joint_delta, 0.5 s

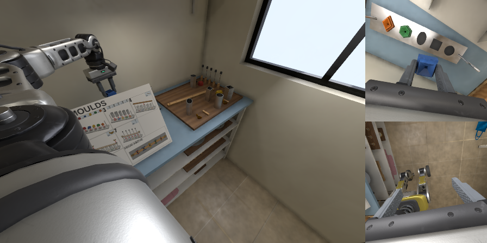R joints -4 131 43 130 -37 86 -124, 249 -205 405, 0 0 -100, 0 -100 0, 110. L joints 83 95 -85 60 -88 89 -117, 266 701 201, 0 -1 -100, -99 -14 0, 41. Torso joints 459. Base. Head 43 44. Camera 100 56 536, 53 49 -69, 68 -73 0

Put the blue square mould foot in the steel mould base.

L462532448553545421490489 B500500500
